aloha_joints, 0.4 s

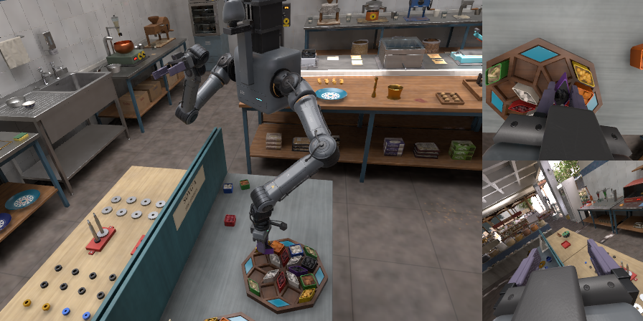R joints 56 1 -34 130 -2 -95 45, 502 -1 775, 95 30 -8, 27 -93 -26, 94. L joints 42 62 -73 85 -61 -17 46, 401 432 94, 0 -1 -100, -86 -51 1, 30. Torso joints 603. Base. Camera 954 1166 1143, -46 -70 -55, -80 59 -8
[0.741, 1.086, -1.275, 1.485, -1.073, -0.305, 0.794, 0.32, 0.969, 0.020, -0.594, 2.269, -0.027, -1.661, 0.785, 1.00, 0.603, 0.000, 0.000, 0.000]

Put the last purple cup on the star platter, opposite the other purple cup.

[0.764, 1.056, -1.245, 1.280, -1.077, -0.234, 0.788, 0.27, 0.969, 0.020, -0.594, 2.269, -0.027, -1.662, 0.785, 1.00, 0.603, 0.000, 0.000, 0.000]
